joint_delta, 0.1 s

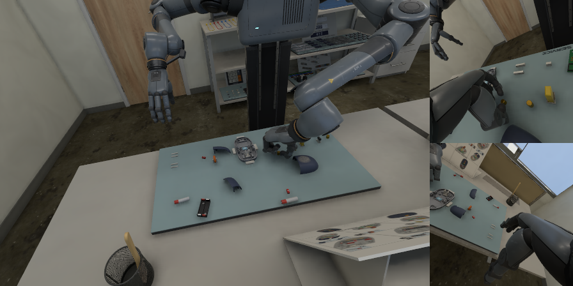R joints -62 65 32 144 49 -45 28, 350 -413 904, 0 0 -100, 100 0 0, 96, tips 17 -13 122, 29 106 123, 6 107 125, -18 107 121. L joints 65 26 -76 76 113 -66 -81, 479 -56 771, -5 -4 -100, 63 77 -6, 8, tips 17 -30 107, 25 -63 109, 6 -44 75, -13 -40 66. Torso joints 639. Base. Camera 992 -180 1259, -77 -11 -63, -3 99 -14

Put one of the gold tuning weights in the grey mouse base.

L500500500501500500500494t500496500i500505500m500500500r500500500 B500500500
